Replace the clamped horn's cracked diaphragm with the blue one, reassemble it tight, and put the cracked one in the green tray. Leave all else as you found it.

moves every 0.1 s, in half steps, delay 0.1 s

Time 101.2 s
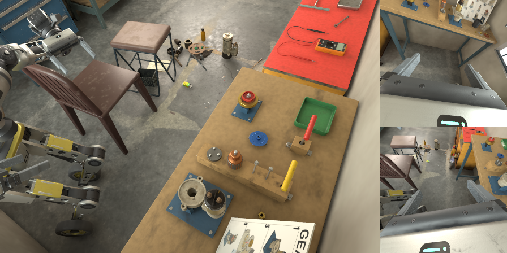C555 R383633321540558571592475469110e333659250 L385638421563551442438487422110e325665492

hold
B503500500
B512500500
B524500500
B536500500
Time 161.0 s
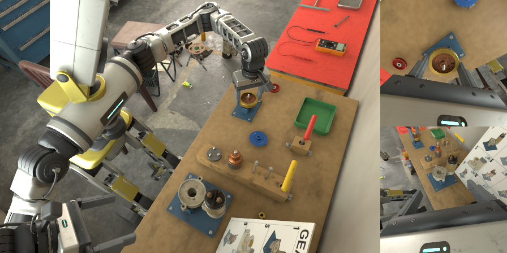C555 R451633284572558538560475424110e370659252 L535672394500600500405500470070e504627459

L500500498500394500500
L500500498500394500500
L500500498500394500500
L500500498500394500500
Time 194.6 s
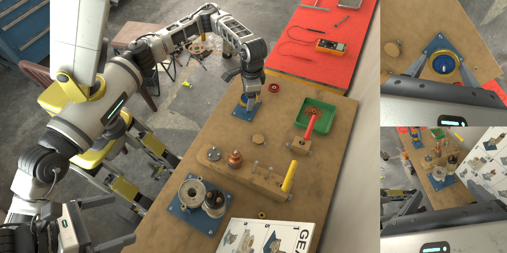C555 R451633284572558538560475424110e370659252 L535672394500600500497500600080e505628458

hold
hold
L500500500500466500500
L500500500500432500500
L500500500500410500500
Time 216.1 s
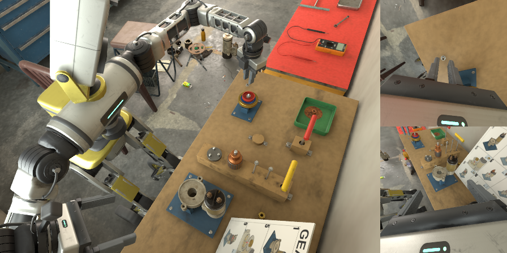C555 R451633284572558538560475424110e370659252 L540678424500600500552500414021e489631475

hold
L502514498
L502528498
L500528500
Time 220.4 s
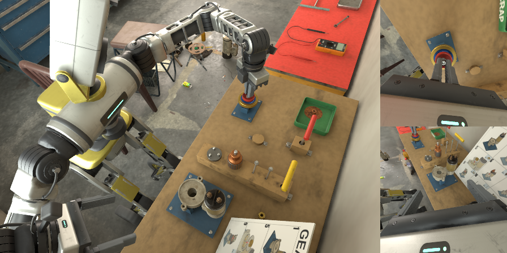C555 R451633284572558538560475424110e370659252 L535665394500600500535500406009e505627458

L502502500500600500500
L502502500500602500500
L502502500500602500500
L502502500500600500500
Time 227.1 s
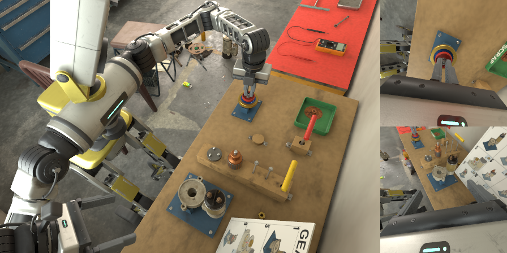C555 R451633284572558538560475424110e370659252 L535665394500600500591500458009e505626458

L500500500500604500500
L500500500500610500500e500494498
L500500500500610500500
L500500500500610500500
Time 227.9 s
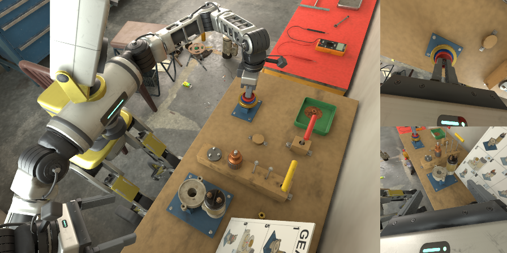C555 R451633284572558538560475424110e370659252 L535665394500600500458500409009e505627457

L500500500500610500500
L500500500500610500500e500496498
L500500500500610500500
L500500500500610500500
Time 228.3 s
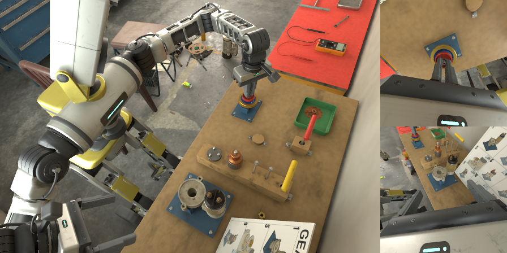C555 R451633284572558538560475424110e370659252 L535665394500600500405500470009e505627457

L500500500500612500500
L500500500500612500500
L500500500500610500500
L500500500500610500500e500494498
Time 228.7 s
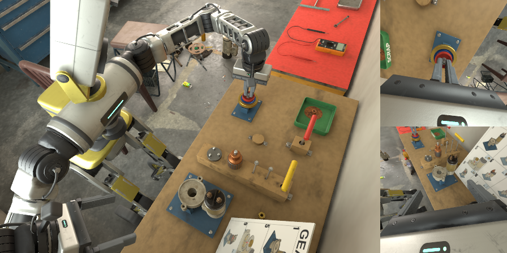C555 R451633284572558538560475424110e370659252 L535665394500600500414500551009e505628457

L500500500500610500500
L500500500500610500500
L500500500500610500500
L500500500500610500500
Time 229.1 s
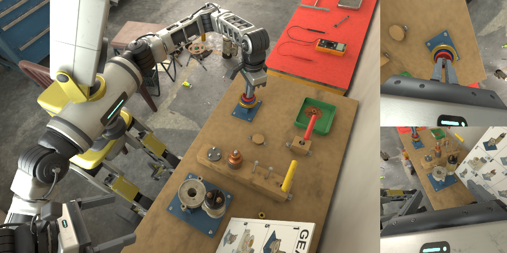C555 R451633284572558538560475424110e370659252 L535665394500600500480500598009e505628457

L500500500502608500500
L500500500502594500500
L500500500500574500500
L500500500500550500500
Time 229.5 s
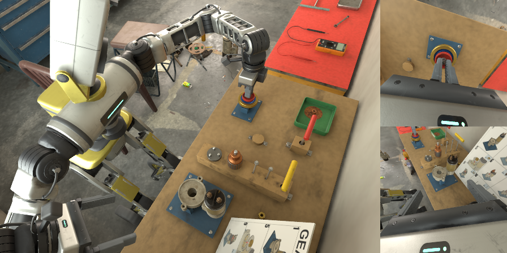C555 R451633284572558538560475424110e370659252 L535665394500600500555500584009e506629457

L500500500500530500510
L500500500500514500508
hold
hold
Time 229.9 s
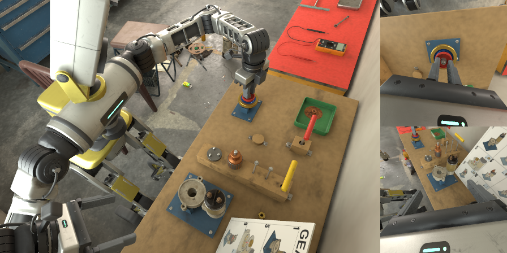C555 R451633284572558538560475424110e370659252 L535665394500600500575500566017e506629457

L500500500500500500500
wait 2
L500500500500468500500e497492504
L500500500500432500500
L500500500500408500500
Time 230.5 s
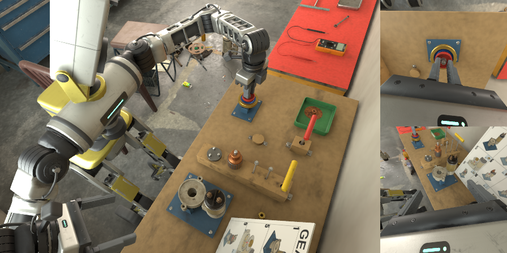C555 R451633284572558538560475424110e370659252 L535665394500600500563500578017e505628457

L500500500500396500500
L500500500500392500500
L500500500500390500500
L500500500500390500500
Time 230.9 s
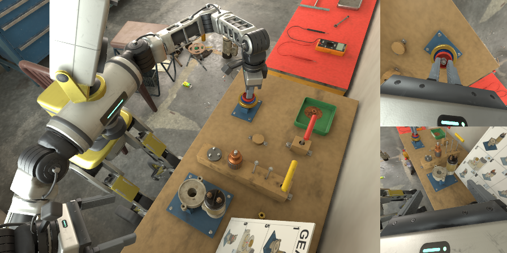C555 R451633284572558538560475424110e370659252 L535665394500600500490500600017e505628457

L500500500500390500500e498490502
L500500500500390500500
L500498500500390500500
L500500500500390500500
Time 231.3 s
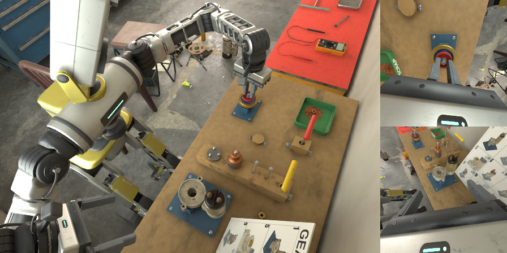C555 R451633284572558538560475424110e370659252 L535665394500600500420500560017e505627457

L500500500500390498500
L500500500500390498500
L500500500500390500500
L500500500500388500500
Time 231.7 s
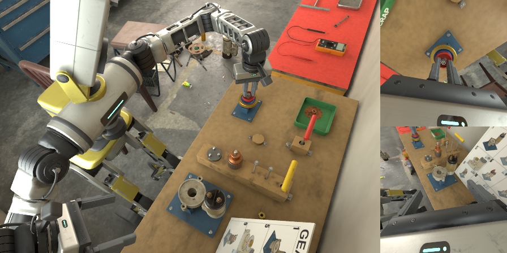C555 R451633284572558538560475424110e370659252 L535665394500600500402500481017e505627457

L500500498500388500500e497490504
L500500500500390500500
L502500500500390498500
L500502500500390500500
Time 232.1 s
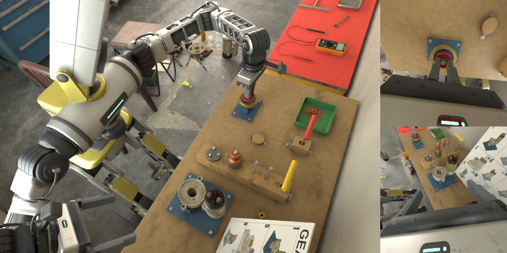C555 R451633284572558538560475424110e370659252 L535665394500600500449500414017e505626457

L500500500500390500500
L500500500500390500500
L500500500500390500500
L500500500500390500500
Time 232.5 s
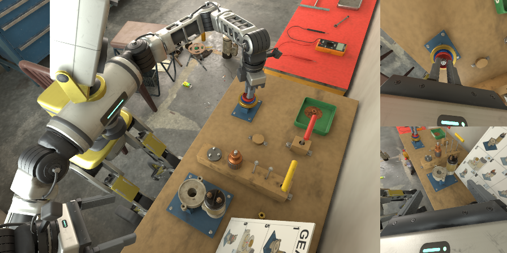C555 R451633284572558538560475424110e370659252 L535665394500600500529500404017e505627457

L500500500500392500500
L500500500500406500500e500494498
L500500500500426500500
L500500500500450500500
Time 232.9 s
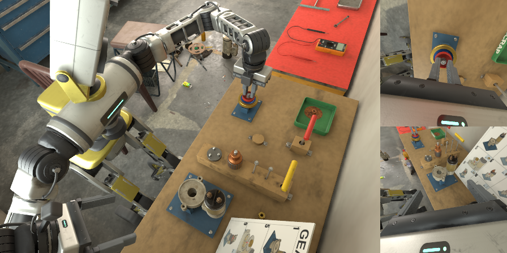C555 R451633284572558538560475424110e370659252 L535665394500600500586500450017e505626458

L500500500500470500500
L500500500500486500500
hold
hold
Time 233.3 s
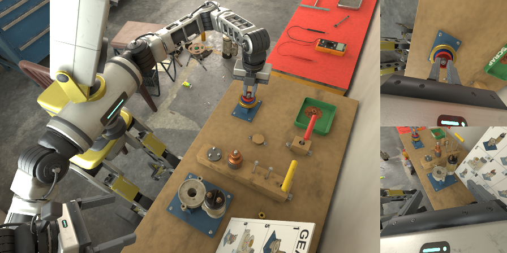C555 R451633284572558538560475424110e370659252 L535665394500600500595500468017e505626458

L500500500500500500483
hold
hold
hold
L502500500500506500500
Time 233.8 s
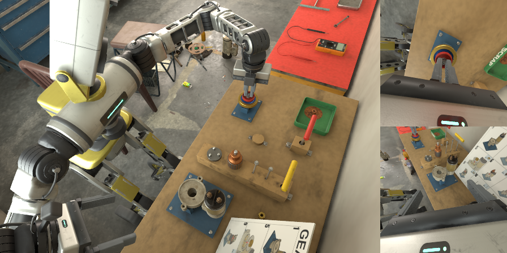C555 R451633284572558538560475424110e370659252 L535665394500600500595500468009e505626458

L502500500500534500500
L502500500500564500500
L502500500500588498500
L502500500500604498500e500496498
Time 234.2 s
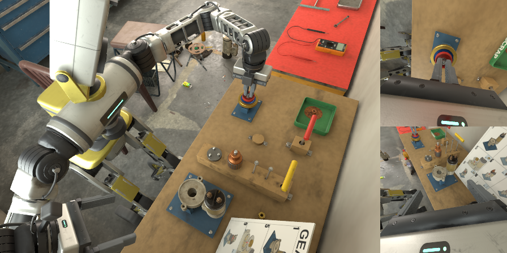C555 R451633284572558538560475424110e370659252 L535665394499600500584500446009e505626458

L502500500500610500500
L502500500500612500500
L502500500500612500500
L502500498500610500500
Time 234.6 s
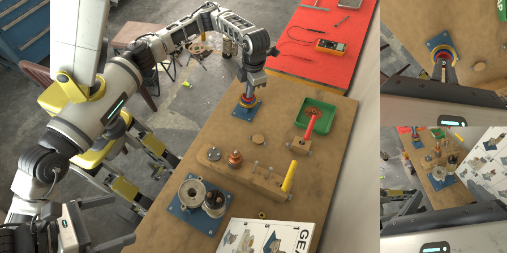C555 R451633284572558538560475424110e370659252 L535665394500600500519500402009e505626457

L502500498500610500500
L502500498498610500500e497496504
L502500498498610500500
L502500498498610500500
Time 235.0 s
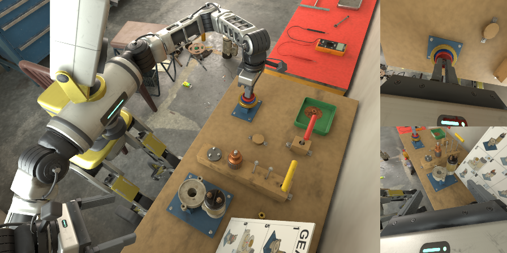C555 R451633284572558538560475424110e370659252 L535665394499600500440500420009e505627457

L502500498498610500500
L502500498498610500500
L502500498500612500500
L502500498500612500500
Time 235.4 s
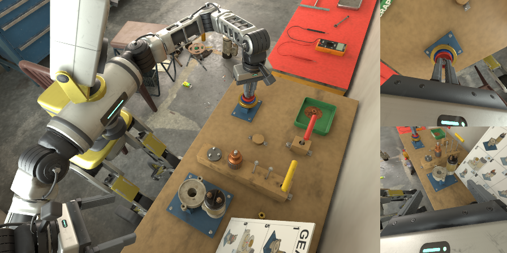C555 R451633284572558538560475424110e370659252 L535665394499600500400500490009e505627457

L502500498498610500500e497496504
L500500498498610500500
L500500498498610500500
L500500498500610500500
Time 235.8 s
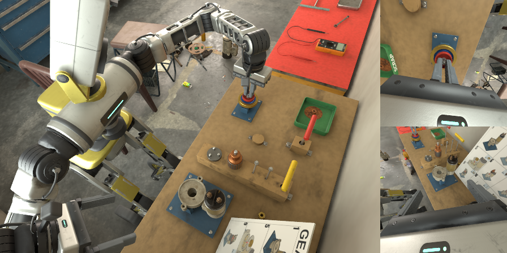C555 R451633284572558538560475424110e370659252 L535665394500600500426500567009e505627457

L500500498500610500500
L500500498500610500500
L500500498500610500500
L500500498500608500500e500498500
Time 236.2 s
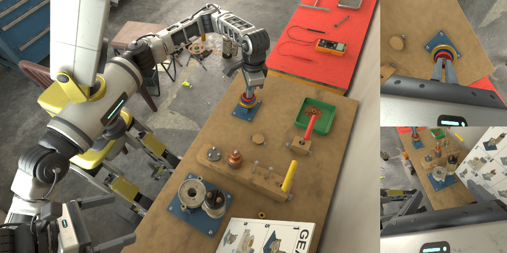C555 R451633284572558538560475424110e370659252 L535665394500600500500500600009e505628457

L500500498500594500500
L500500500500576500500
L500500500500552500500
L500500500500530500510
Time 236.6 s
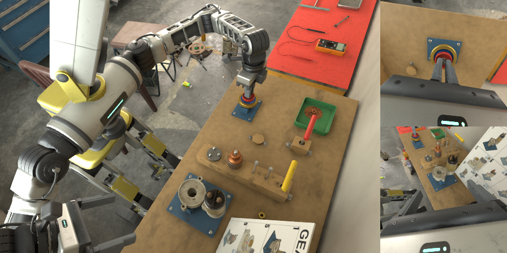C555 R451633284572558538560475424110e370659252 L535665394500600500565500576009e505629457

L500500498500514500508
hold
hold
hold
